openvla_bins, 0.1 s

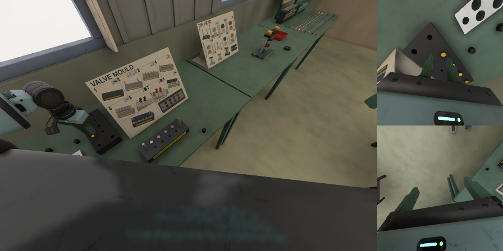R 421 -42 238, 0 56 83, -99 -9 6, 110. L -450 25 563, 0 57 82, -99 -11 7, 30. Base. Head 6 55. Camera 574, 0 -57 -82

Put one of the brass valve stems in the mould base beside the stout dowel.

128 128 128 128 128 128 255 127 131 133 128 128 127 70 128 128 128 128 128
